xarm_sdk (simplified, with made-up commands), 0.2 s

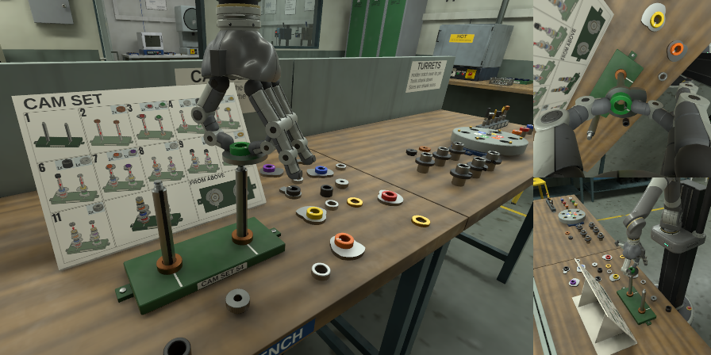R 559 234 197, -2 0 -100, -92 -38 2, 29, tips 0 -29 157, 30 102 174, 0 23 159, -30 100 175. Camera 206 516 362, 65 -63 -43, -68 -73 3
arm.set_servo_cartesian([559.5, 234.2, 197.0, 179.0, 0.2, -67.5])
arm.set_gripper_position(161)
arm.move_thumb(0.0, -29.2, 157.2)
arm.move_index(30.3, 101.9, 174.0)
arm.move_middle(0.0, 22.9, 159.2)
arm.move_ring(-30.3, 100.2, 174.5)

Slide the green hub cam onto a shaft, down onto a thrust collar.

arm.set_servo_cartesian([559.6, 234.4, 186.8, 179.1, 0.1, -67.7])
arm.set_gripper_position(79)
arm.move_thumb(0.0, -15.7, 152.2)
arm.move_index(30.3, 107.6, 169.9)
arm.move_middle(0.0, 1.6, 148.6)
arm.move_ring(-30.3, 99.9, 174.7)
